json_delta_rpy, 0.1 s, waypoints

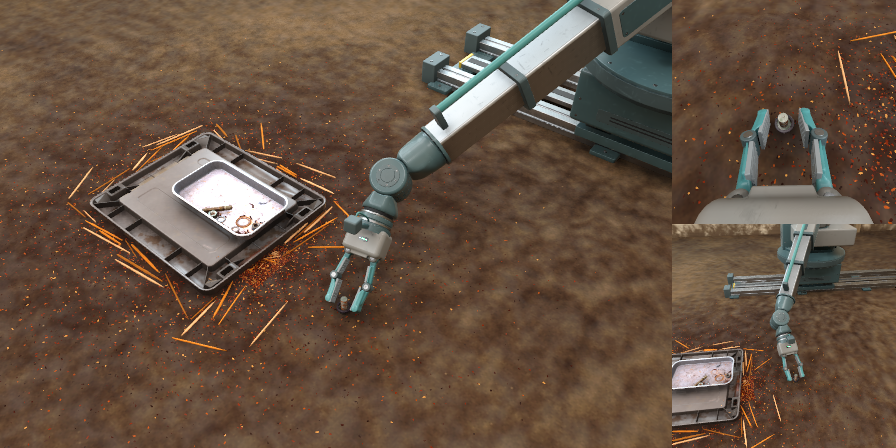R 838 -226 27, 79 18 -59, 22 -97 0, 38. Camera 1367 269 898, -52 -50 -69, -67 74 -4

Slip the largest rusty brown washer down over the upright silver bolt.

{"arm": {"position": {"x": 0.1, "y": 0.0, "z": 27.5}, "rotation": {"roll": 0.0, "pitch": 0.0, "yaw": -0.5}}}
